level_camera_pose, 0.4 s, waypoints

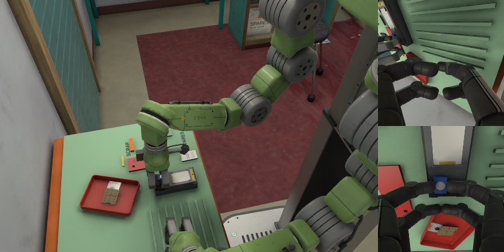R -111 797 529, -8 100 -2, 22 -1 -98, 13, tips 19 -15 129, 18 14 129, -18 8 128, -18 -8 128. L -52 753 318, -30 77 57, -2 59 -81, 0, tips 0 0 147, 18 -11 108, -18 -11 109, -18 11 109. Base. Camera 1664, -1 73 68, 100 2 0
R472699382492600498522499402013t500500500i500500500m500500500r500500500 L487688329470577557498559419000t500500500i500500500m500500500r500500500 B500500500

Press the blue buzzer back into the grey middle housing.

R473703382492600498522500402000t500504499i500494499 L487688329470577557498559419001t501500500m500501500r500499500
